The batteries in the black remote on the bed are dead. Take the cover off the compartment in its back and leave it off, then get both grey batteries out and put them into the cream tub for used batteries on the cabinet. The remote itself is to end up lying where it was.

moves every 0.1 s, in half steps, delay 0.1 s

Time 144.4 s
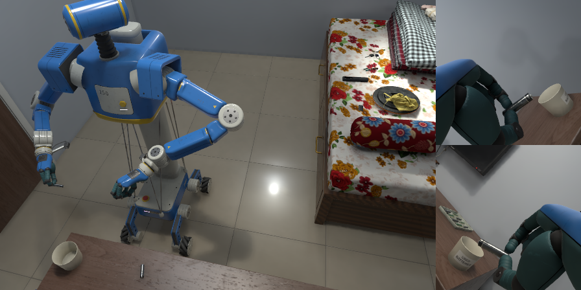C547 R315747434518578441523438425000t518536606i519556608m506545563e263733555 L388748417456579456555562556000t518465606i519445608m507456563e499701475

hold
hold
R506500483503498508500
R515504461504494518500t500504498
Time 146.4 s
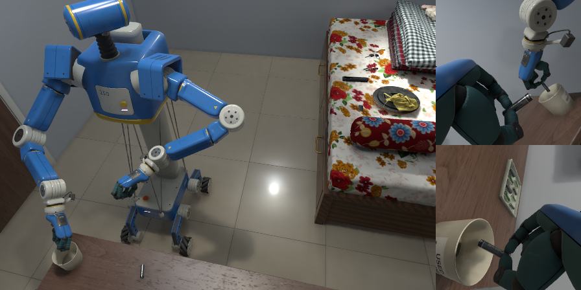C547 R333767375457579455572500431000t518536606i519556608m506545563e286721479 L388748416456579456555562556000t518465606i519445608m507456563e499701475

R498548504500500500500
R498536504
R501516503
hold
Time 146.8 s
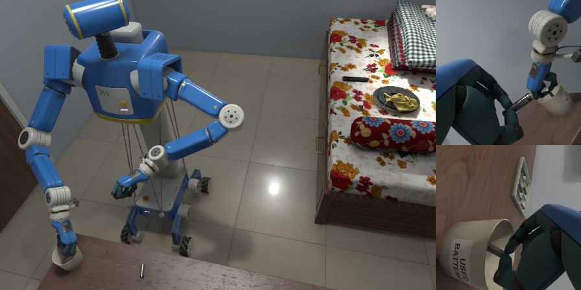C547 R333776375457579456572500431000t518536606i519556608m506545563e288724480 L388748416456579456555562556000t518465606i519445608m507456563e499701475

hold
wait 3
R496496503
hold
hold
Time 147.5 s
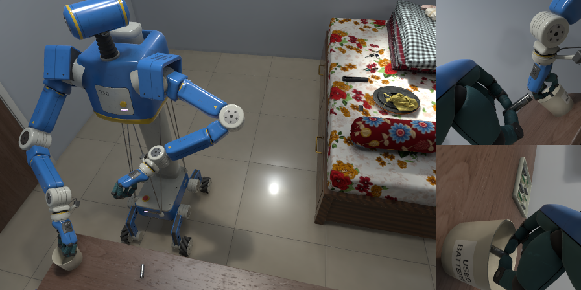C547 R333775376457579455572500431000t518536606i519556608m506545563e288724480 L388748416456579456555562556000t518465606i519445608m507456563e499701475

hold
Rt500502499i500498499
Rt499500500i500499500
Rt500498500i500502500
Rt500496501i500504500
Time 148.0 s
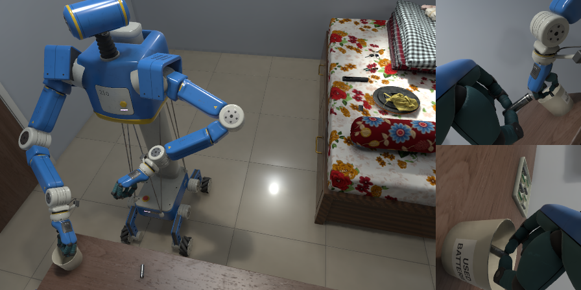C547 R333775376457579455572500431000t517535606i519556608m506545563e288724480 L388748416456579456555562556000t518465606i519445608m507456563e499701475

Rt501496500
Rt500498500i499504500m500499504
Rm500498507
Rm500498507
